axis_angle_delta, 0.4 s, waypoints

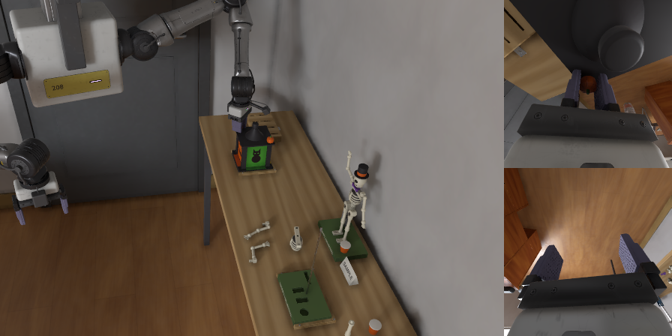R 579 -203 268, 0 0 -100, 0 100 0, 94. L 239 538 142, 0 0 -100, 59 -81 0, 26. Base. Camera 1611 -199 1166, -68 40 -62, 46 89 7

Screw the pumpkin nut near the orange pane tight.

left position: 0.0 0.0 0.0; rotation: 0.00 0.00 -1.00 37.8; gripper: 4.1
base: 0.0 0.0 0.0
